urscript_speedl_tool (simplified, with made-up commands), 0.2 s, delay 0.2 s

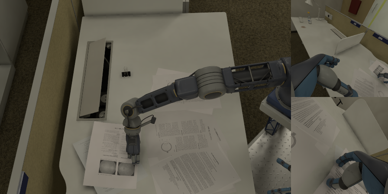R -115 1400 706, -6 100 -1, -1 -1 -100, 45, tips 12 9 104, 20 67 105, 5 67 105, -9 34 55. L 333 1082 462, -69 53 49, 34 -35 87, 81, tips 13 10 103, 18 -89 104, 3 -89 105, -11 -90 102. Camera 2193, -4 81 58, 100 5 0

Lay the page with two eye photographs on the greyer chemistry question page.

right: speedl(in_tool([0.000, -0.004, -0.032, 0.00, 0.00, 0.00]), a=5)
right: rq_move(113)
right: set_thumb([-0.001, 0.009, 0.000])
right: set_index([0.000, 0.000, 0.000])
right: set_middle([0.000, 0.000, 0.000])
right: set_ring([0.000, 0.000, 0.000])
left: speedl(in_tool([0.000, 0.000, 0.000, 0.00, 0.00, 0.00]), a=5)
left: rq_move(0)
left: set_thumb([0.000, 0.000, 0.000])
left: set_index([0.000, 0.000, 0.000])
left: set_middle([0.000, 0.000, 0.000])
left: set_ring([0.000, 0.000, 0.000])
